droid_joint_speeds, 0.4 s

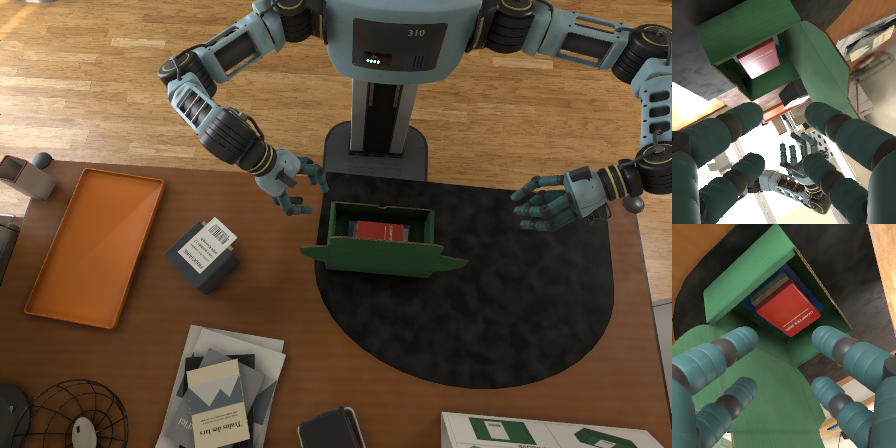R joints 83 51 -56 96 -70 94 89, 483 -156 217, 3 53 -85, -78 55 31, 31, tips 19 -23 131, 19 25 131, -19 26 131, -19 -26 131. L joints 104 78 -92 95 -36 72 -6, 490 256 230, 19 -82 -53, 88 -10 46, 24, tips 19 20 131, 19 -20 131, -19 -20 131, -19 20 131. Torso joints 584. Base. Camera 817 -61 980, -34 -5 -94, -9 100 -2

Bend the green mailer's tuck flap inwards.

[-0.07, -0.13, 0.23, -0.38, 0.21, -0.05, -0.95, 0.86, 0.000, 0.011, -0.002, 0.000, -0.014, -0.005, 0.000, -0.013, -0.005, 0.000, 0.013, -0.005, 0.19, -0.61, -0.11, -0.29, 0.08, 0.03, 0.77, 0.79, 0.000, 0.000, 0.000, 0.000, 0.000, 0.000, 0.000, 0.000, 0.000, 0.000, 0.000, 0.000, 0.002, 0.000, 0.000, 0.000]
